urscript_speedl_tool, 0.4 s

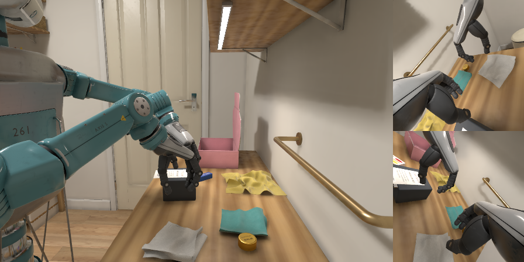R -45 245 549, 1 100 1, 89 -2 45, 38, tips 15 20 125, 21 73 126, 4 74 125. L -44 246 698, 2 100 0, -82 2 58, 38, tips 15 -20 125, 21 -73 125, 4 -73 125. Base. Camera 378, 0 19 98, 100 0 0

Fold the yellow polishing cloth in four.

speedl(in_tool([0.000, 0.000, 0.000, 0.00, 0.00, 0.00]), a=5) # right
rq_move(153) # right
set_thumb([0.000, 0.000, 0.000]) # right
set_index([0.000, 0.000, 0.000]) # right
set_middle([0.000, 0.000, 0.000]) # right
speedl(in_tool([0.000, 0.000, 0.000, 0.00, 0.00, 0.00]), a=5) # left
rq_move(154) # left
set_thumb([0.000, 0.000, 0.000]) # left
set_index([0.000, 0.000, 0.000]) # left
set_middle([0.000, 0.000, 0.000]) # left
set_base([0.116, 0.230, 0.004])
